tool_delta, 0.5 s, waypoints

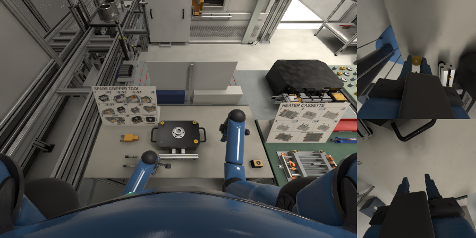R 278 767 353, 0 100 0, 25 0 97, 44. L -143 869 183, -3 100 0, 34 1 94, 25. Base. Head 0 58. Camera 907, 0 85 53, 100 0 0

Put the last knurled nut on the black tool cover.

R500501500 L493501504499571500487 B500500500 E500500
